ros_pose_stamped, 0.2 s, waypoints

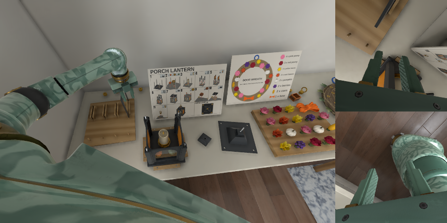R 123 -313 160, 1 -1 -100, -99 12 -1, 48. L 434 384 219, -1 -2 -100, 81 -59 0, 29. Base. Head 24 55. Camera 92 29 754, 52 23 -82, 40 -92 0
right_pose: {position: {x: 0.1227, y: -0.3128, z: 0.1597}, orientation: {x: -0.662, y: 0.749, z: -0.005, w: 0.001}}
right_gripper: {position: 0.0482}
left_pose: {position: {x: 0.4338, y: 0.3838, z: 0.2190}, orientation: {x: 0.891, y: 0.455, z: -0.007, w: 0.005}}
left_gripper: {position: 0.0295}
base: {forward: 0.0000, left: 0.0000, turn_left: 0.000}
head: {pan: 0.413, tilt: 0.964}

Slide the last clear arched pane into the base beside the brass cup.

right_pose: {position: {x: 0.1228, y: -0.3129, z: 0.1596}, orientation: {x: -0.662, y: 0.749, z: -0.005, w: 0.001}}
left_pose: {position: {x: 0.4554, y: 0.4214, z: 0.2136}, orientation: {x: 0.926, y: 0.378, z: -0.003, w: 0.005}}
base: {forward: -0.0001, left: 0.0001, turn_left: 0.000}
head: {pan: 0.413, tilt: 0.962}
